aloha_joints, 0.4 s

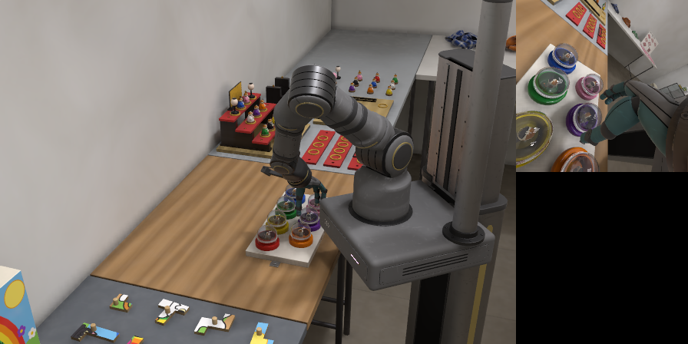R joints -20 44 -59 143 8 30 109, 153 -219 80, 0 0 -100, -89 -46 0, 69, tips 13 -2 104, 18 79 105, 3 79 105. Torso joints 553. Base. Camera 686 1103 936, -25 -85 -46, -95 30 -3
[-0.345, 0.766, -1.022, 2.497, 0.141, 0.518, 1.899, 0.85, 0.013, -0.002, 0.104, 0.018, 0.079, 0.105, 0.003, 0.079, 0.105, 0.553, 0.000, 0.000, 0.000]

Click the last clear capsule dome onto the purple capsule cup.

[-0.623, 0.602, -1.371, 2.531, -0.026, 0.708, 1.908, 0.84, 0.013, -0.002, 0.104, 0.018, 0.080, 0.105, 0.003, 0.080, 0.105, 0.552, 0.000, 0.000, 0.001]
